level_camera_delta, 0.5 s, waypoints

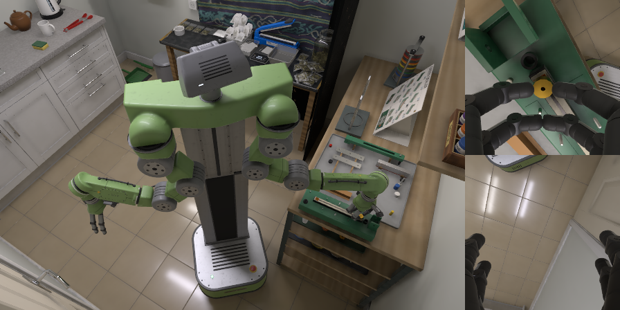R -593 1197 616, 0 100 0, -14 0 -99, 126, tips 18 -74 147, 18 74 147, -18 74 147, -18 -74 147. L 519 1262 640, 0 100 -1, -90 0 -44, 17, tips 19 17 131, 18 -17 130, -18 -7 126, -18 8 126. Base. Camera 1341, -3 79 62, 100 4 0

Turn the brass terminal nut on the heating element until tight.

R500500500r500500500 L490500488500395500505t500502500i500497501m500492502r500508502
